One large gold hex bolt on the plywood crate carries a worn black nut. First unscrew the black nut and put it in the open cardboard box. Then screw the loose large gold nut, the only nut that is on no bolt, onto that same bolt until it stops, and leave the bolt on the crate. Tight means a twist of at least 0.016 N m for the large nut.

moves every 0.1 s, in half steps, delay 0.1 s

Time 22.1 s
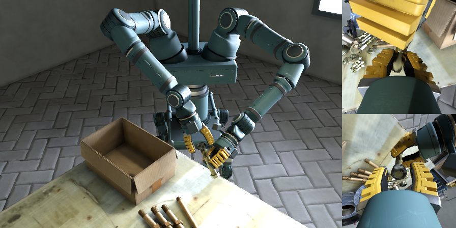C534 R520687470540587470592461507046e447598530 L528704465433541438457547577016e616638541

R500498500544596467500
R500500502544594467500
R500500500544596467500
R502500500544596467500
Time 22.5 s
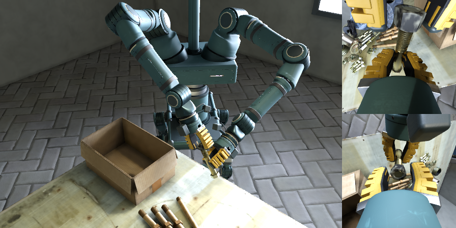C534 R520687470540586469557451434046e453592530 L528704465433541438457547577016e616638541

R500500500541590470500
R498498500527556481500
R500498500508518493500
hold
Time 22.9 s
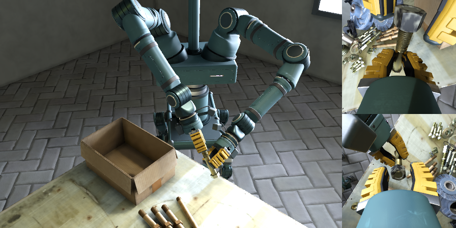C534 R520687470539587469498468405046e458588531 L528704465433541438457547577016e616638541

hold
R500500502500498500476
hold
hold
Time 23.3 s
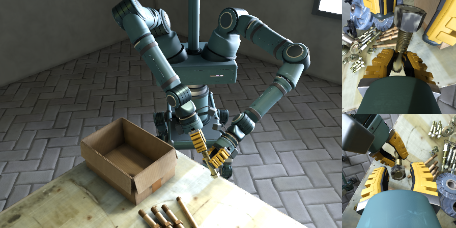C534 R520687470540586469496468405046e458588531 L528704465433541438457547577016e616638541

hold
hold
hold
R500500500497494503495
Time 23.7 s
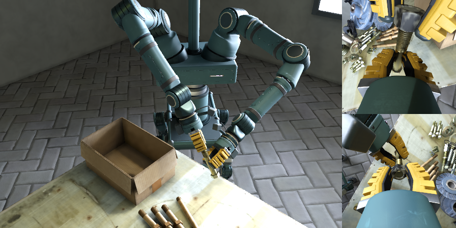C534 R520687470540586469496468405028e458588531 L528704465433541438457547577016e616638541

R500500500481460514500
R500500500465424527500
R500502500458408532500
R500500498456404533500e478520497
